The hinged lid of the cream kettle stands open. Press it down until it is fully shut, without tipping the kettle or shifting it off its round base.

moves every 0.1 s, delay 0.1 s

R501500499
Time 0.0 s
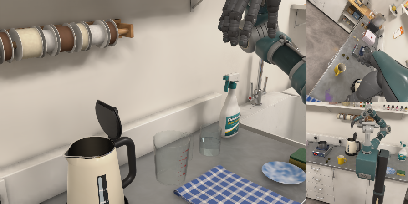C521 R548525410499600499428499431096t515488623i521606624m504606625r487607622l472604602e572535484

Rt507504501i500503499m500501500
Rt537527501i501509496m500509499r500504499
Rt558557487i503525486m500522495r499513495l497504497
Rt550582467i505530479m500539482r497528485l494509493
Rt510587453i505528478m500535479r496531480l490516486
Rt485561464i503516485r496521484l491516485
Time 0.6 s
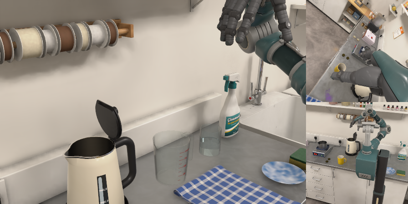C521 R548525410499600499428499431074t574540612i524627613m504630620r486621616l470606601e572535484

Rt480532480i501505495l494508492
Rt491510493i498497503m501500500r499502498
Rt496494505i493473521m500479515r500489509l499499500
Rt492478512i491441528m500425517r503447521l502477512
Rt481464511i493421519m501400482r506409497l510438506
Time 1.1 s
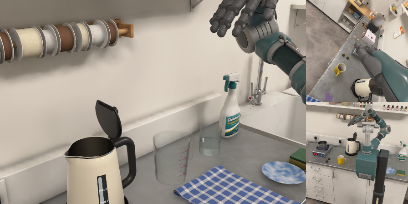C521 R548525410499600499428499431025t559600577i524634607m504646608r483640603l461617592e572535484

Rt470456500i497438506m502421455r507415458l515425476
Rt473465494m502467455r504453450l512449456
Rt482479494m501494480l508483466
Rt492490497i500498499m501499494r500499491
Rt496497497i500497499r500500495l501500495
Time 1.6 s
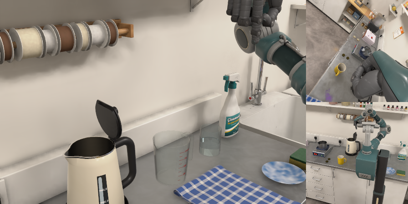C521 R548525410499600499428499431000t526548583i517555627m506544576r490540572l477538565e572535484

R495504502500502501500t498498499i500496499m500500499
R485511508499506502500i500498499
R474519515498510504500t499499500i500498500e491531506
R466525520497514505500e508531512
R464528522497515505500e519530515
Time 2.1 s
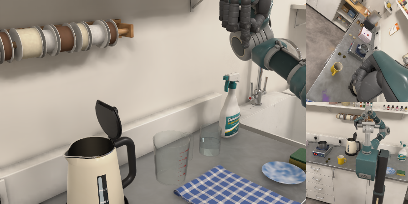C521 R542530413497600498422496437000t522545581i517549625m506544574r490540567l478538560e569542486

R464529523497515505500e521528513
R463530522497516506500e524525512
R463531522497516506500
R463532522497516506500
R463532523497516506500
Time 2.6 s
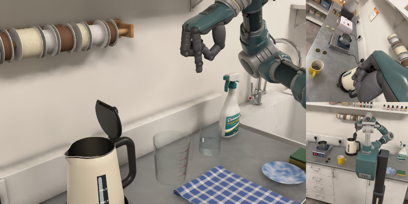C521 R521546426487599494409485462000t521544581i517547624m506544574r490540567l478538560e580556492

R463532523497516506500
R463532522497516506500
R463532522497517506500
R463532522497517506500e505505501
R465530522497516505500e499506500
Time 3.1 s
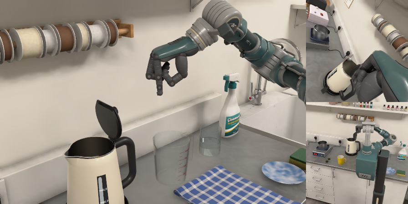C521 R500563438475597494404475491000t521544581i517547624m506544574r490540567l478538560e590560495

R468527519498514505500
R473523516498512504500
R479518513498509504500
R487511508499506503500
hold
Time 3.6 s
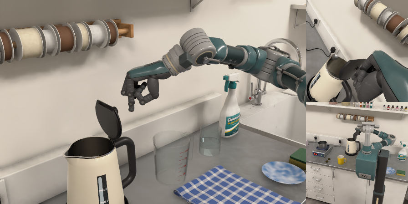C521 R484577448467594496406468515000t521544581i517547624m506544574r490540567l478538560e588561495

hold
R501499499
hold
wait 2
R501499498
hold
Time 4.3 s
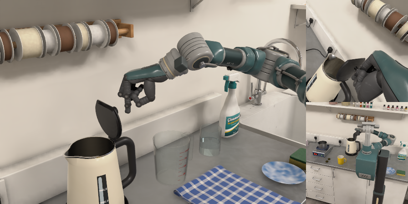C521 R482578450466594496407467517000t521544581i517547624m506544574r490540567l478538560e588561494

hold
R500499498
R495498495
R488497490
R480499485
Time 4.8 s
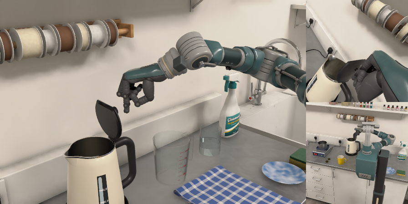C521 R481577448466594496407467517000t521544581i517547624m506544574r490540567l478538560e586561494

R476501482e468502491
R475505480
R477509479
R479515481
R482518483
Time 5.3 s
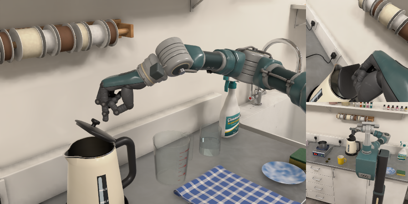C521 R468580439466594496407467517000t521544581i517547624m506544574r490540567l478538560e571561490

R486519486
R490520490
R493518493
R496516495
R498514497
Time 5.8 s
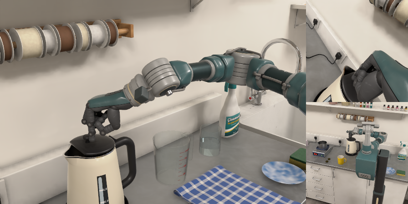C521 R461591433466594496407467517000t521544581i517547624m506544574r490540567l478538560e563560486

R500512498
R501509499
R503507499
R503506499
R502507499i500501500e501504501
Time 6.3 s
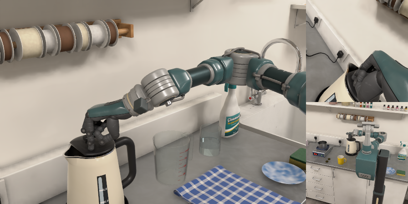C521 R461596432465594496407466517000t521544581i517548625m506544574r490540567l478538560e563560486

R502508500
R502508500i500501500
Ri500500501
hold
R501508500
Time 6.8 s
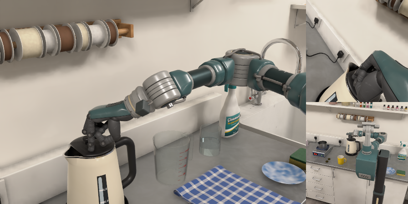C521 R461597432464593496408465517000t521544581i517550625m506544574r490540567l478538560e563561486

hold
R500507500
R499497500i500497499
R498483500i500496499
R502466499i501495499
R511455497i500497499
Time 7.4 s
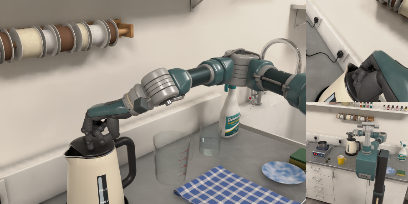C521 R460594432466594496407467517000t521544581i517548624m506544574r490540567l478538560e563561486

R522455495i500501500e502502501
R528461494
R531468494i500501501
R531476495501500499500i500498500
R526482495i500498500
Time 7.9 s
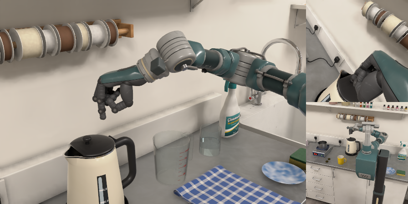C521 R471573430466594496407467517000t521544581i517548624m506544574r490540567l478538560e565561487

R520488496i500501500
R512494497500500500500
Ri500502501
hold
hold
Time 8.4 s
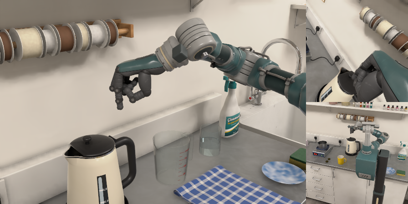C521 R480568429466594497407467517000t521544581i517548625m506544574r490540567l478538560e567561488

hold
Rt500500507i499508502m500500504
Rt498492528i499527504m499501520r500499513l500499505
Rt495468542i501542503m498522542r499508537l500501526
Rt495451534i503547497m498555544r498544553l497525546
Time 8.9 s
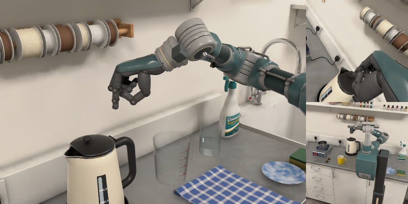C521 R480568429466594497407467517000t520541599i516565628m506543588r490538574l478537563e567561488

Rt496453514i505532495m499554528r498561541l493554540
Rt499472501i503517496m500539509r499552517l492560516
Rt499487498m500518500r500527501l499537498
Rr500513498l501516494
Rl502506497
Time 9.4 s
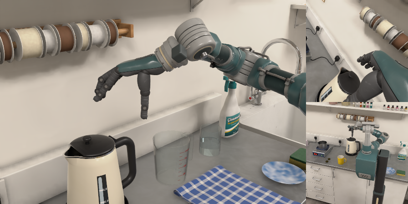C521 R480568429466594497407467517096t515488623i521605624m504604626r488602623l472597606e567561488

Rm500501500
hold
hold
hold
hold
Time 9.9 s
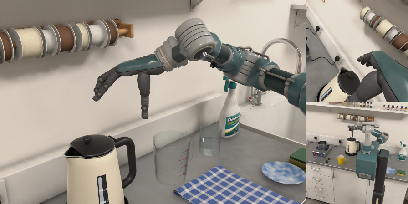C521 R480568429466594497407467517096t515487623i521606624m504607625r488607622l473602603e567561488

hold
hold
hold
hold
hold
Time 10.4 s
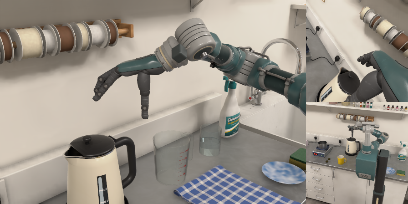C521 R480568429466594497407467517096t515487623i521606624m504607625r488607622l473602603e567561488

done
